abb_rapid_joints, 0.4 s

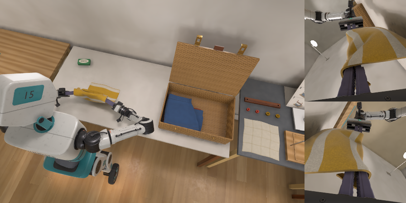R joints 68 56 -123 95 45 58 78, 429 -100 160, 31 94 14, -46 1 89, 7. L joints 64 53 -115 92 38 56 84, 435 77 160, 25 -96 14, 46 -1 -89, 4. Torso joints 387. Base. Camera -125 -568 1412, 43 7 -90, 21 -98 3
T_ROB_R: MoveAbsJ [68.5,56.1,-123.2,95.1,44.6,58.5,78.2], vmax, fine, tool0;
T_ROB_R: g_MoveTo 7.5;
T_ROB_L: MoveAbsJ [64.2,53.5,-115.1,92.1,37.8,56.0,84.3], vmax, fine, tool0;
T_ROB_L: g_MoveTo 4.1;
Set_torso [386.6];
Set_base [0.0,0.0,0.0];

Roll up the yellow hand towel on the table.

T_ROB_R: MoveAbsJ [68.3,58.6,-124.1,99.5,45.2,52.6,90.4], vmax, fine, tool0;
T_ROB_R: g_MoveTo 8.1;
T_ROB_L: MoveAbsJ [66.2,55.7,-118.9,96.8,39.8,50.5,96.0], vmax, fine, tool0;
T_ROB_L: g_MoveTo 0.0;
